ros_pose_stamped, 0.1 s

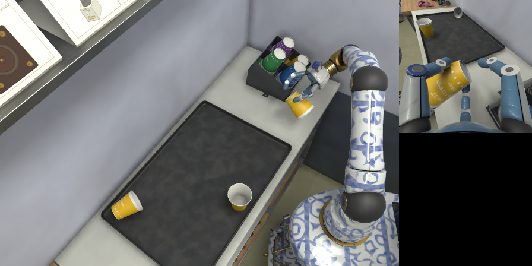R 247 -436 160, 76 51 -40, 36 -84 -41, 60, tips 0 -39 146, 31 18 146, -33 20 146. Base. Camera 399 397 1111, 15 -54 -83, -98 -16 -7
pose: {position: {x: 0.2475, y: -0.4363, z: 0.1598}, orientation: {x: -0.835, y: -0.056, z: -0.472, w: 0.276}}
gripper: {position: 0.0596}
thumb: {thumb_x: 0.0000, thumb_y: -0.0387, thumb_z: 0.1465}
index: {index_x: 0.0310, index_y: 0.0178, index_z: 0.1461}
middle: {middle_x: -0.0334, middle_y: 0.0201, middle_z: 0.1465}
base: {forward: 0.0000, left: 0.0000, turn_left: 0.000}

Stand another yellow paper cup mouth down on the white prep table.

pose: {position: {x: 0.2220, y: -0.4618, z: 0.1650}, orientation: {x: -0.807, y: -0.098, z: -0.555, w: 0.178}}
gripper: {position: 0.0578}
thumb: {thumb_x: 0.0000, thumb_y: -0.0375, thumb_z: 0.1463}
index: {index_x: 0.0312, index_y: 0.0181, index_z: 0.1461}
middle: {middle_x: -0.0315, middle_y: 0.0178, middle_z: 0.1458}
